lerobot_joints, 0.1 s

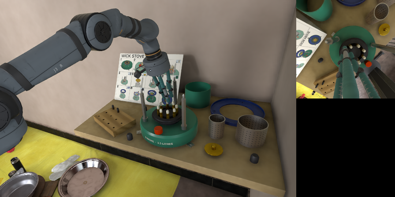R joints -2 11 66 42 -27 70 -18, 776 -121 149, 19 -15 -97, -14 -98 12, 24. Torso joints 812. Base. Camera 119 -401 523, 77 45 -46, 45 -89 -11
{"j1.pos": -1.7, "j2.pos": 11.0, "j3.pos": 65.9, "j4.pos": 42.3, "j5.pos": -26.8, "j6.pos": 70.0, "j7.pos": -18.2, "grip.pos": 18, "t1.pos": 811.6, "forward.pos": 0.0, "left.pos": 0.0, "turn_left.pos": 0.0}

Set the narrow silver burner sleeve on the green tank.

{"j1.pos": -0.6, "j2.pos": 9.7, "j3.pos": 63.9, "j4.pos": 40.6, "j5.pos": -28.1, "j6.pos": 74.7, "j7.pos": -19.9, "grip.pos": 19, "t1.pos": 811.6, "forward.pos": 0.0, "left.pos": -0.1, "turn_left.pos": 0.0}
